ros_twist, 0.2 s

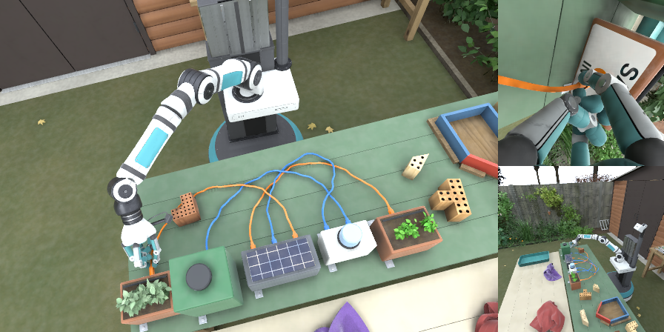R 784 -417 58, 72 5 -70, 60 -55 58, 26, tips 0 30 96, 12 -8 150, 16 22 108, -5 4 146, 16 4 113. Base. Camera 1044 -46 1028, -48 -1 -88, 16 98 -10

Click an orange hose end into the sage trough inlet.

twist: {linear: {x: 0.028, y: 0.003, z: 0.009}, angular: {x: -0.02, y: -0.15, z: 0.00}}
gripper: {position: 0.023}
thumb: {thumb_x: 0.000, thumb_y: 0.000, thumb_z: 0.000}
index: {index_x: 0.000, index_y: 0.000, index_z: 0.000}
middle: {middle_x: 0.000, middle_y: 0.000, middle_z: 0.000}
ring: {ring_x: 0.000, ring_y: 0.000, ring_z: 0.000}
little: {little_x: 0.000, little_y: 0.000, little_z: 0.000}
cmd_vel: {linear: {x: 0.000, y: 0.000}, angular: {z: 0.00}}
